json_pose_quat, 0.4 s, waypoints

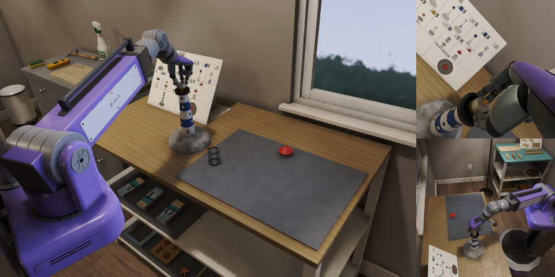R 583 328 1075, 4 -1 -100, 92 38 3, 22, tips 15 28 122, 24 65 123, 6 65 123, -8 28 65, -17 31 56. Camera 23 -703 1565, 45 71 -54, 81 -58 -9
{"arm": {"position": [0.583, 0.328, 1.075], "rotation": [0.018, 0.556, 0.831, 0.006], "gripper": 0.022, "thumb": [0.015, 0.028, 0.122], "index": [0.024, 0.065, 0.123], "middle": [0.006, 0.065, 0.123], "ring": [-0.008, 0.028, 0.065], "little": [-0.017, 0.031, 0.056]}}

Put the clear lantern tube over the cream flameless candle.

{"arm": {"position": [0.584, 0.325, 1.079], "gripper": 0.044, "thumb": [0.015, 0.017, 0.122], "index": [0.024, 0.079, 0.122], "middle": [0.006, 0.078, 0.123], "ring": [-0.008, 0.029, 0.071], "little": [-0.018, 0.032, 0.067]}}
